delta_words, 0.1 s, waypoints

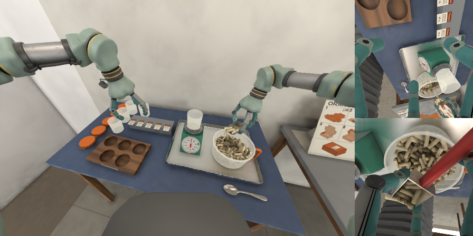R 303 403 430, -24 96 -12, 60 5 -80, 84, tips 0 -15 148, 62 34 146, -53 39 146. L -184 299 402, 15 98 10, -13 -9 99, 96, tips 0 56 147, 48 -28 147, -49 -28 147. Base. Head 0 40. Camera 1368, 0 65 76, 100 0 0

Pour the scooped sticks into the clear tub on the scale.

R right 14 up 3 near 7 tipnear 1 cw 18 tipleft 2 close 14t500526485i497486501m507476501 L left 1 tipaway 0 open 1t500500500i500500500m500500500 B500500500 E500500
